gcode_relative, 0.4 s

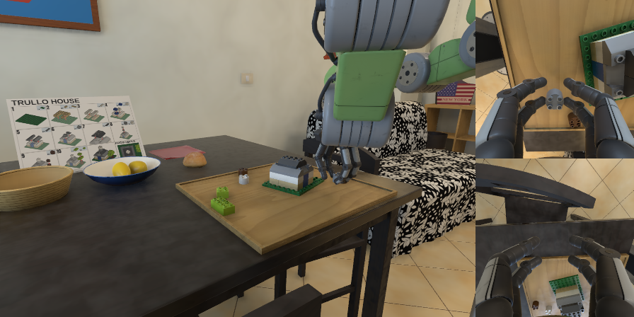R 477 -338 152, 0 0 -100, -100 2 0, 45, tips 18 -31 147, 18 30 147, -18 30 147, -18 -30 146. L 302 -75 62, 1 -1 -100, 100 -3 1, 25, tips 19 21 146, 18 -20 147, -18 -22 147, -18 23 148. Base. Camera -137 541 303, 80 -54 -26, -56 -83 -1

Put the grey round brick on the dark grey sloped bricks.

T1 G91 G1 X0.0 Y0.0 Z0.0 A0.0 B0.0 C0.0 S44.9
T2 G91 G1 X54.3 Y28.0 Z59.8 A0.1 B0.0 C7.7 S25.2
T2 M100 (ring) 0.0 -1.5 -0.3
